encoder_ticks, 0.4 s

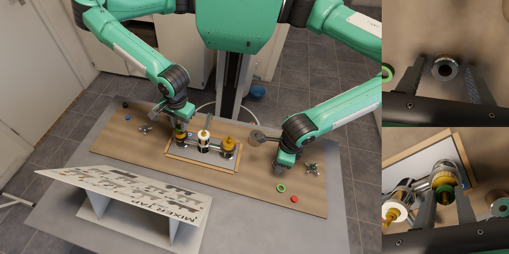R joints 104 28 -109 99 -80 76 83, 581 -92 126, 0 0 -100, -25 -97 0, 27. L joints 91 50 -107 103 -93 74 -41, 575 273 25, 0 0 -100, -100 8 0, 59. Torso joints 659. Base. Camera 993 107 730, -56 -21 -80, -30 95 -4
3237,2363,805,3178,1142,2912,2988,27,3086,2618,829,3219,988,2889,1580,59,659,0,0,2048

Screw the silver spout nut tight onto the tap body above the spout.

3226,2362,800,3179,1131,2902,2991,0,3084,2618,829,3219,989,2888,1584,0,659,0,0,2048
